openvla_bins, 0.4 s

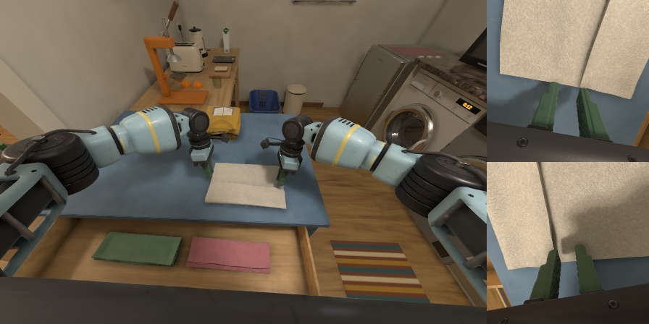R 136 67 614, -12 80 59, 5 -58 81, 20. L -128 40 632, 11 80 58, -5 59 -81, 24. Base. Head 3 48. Camera 1333, 0 -67 -74

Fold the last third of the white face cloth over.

130 109 140 141 137 119 73 135 113 137 141 123 137 63 128 128 128 128 128
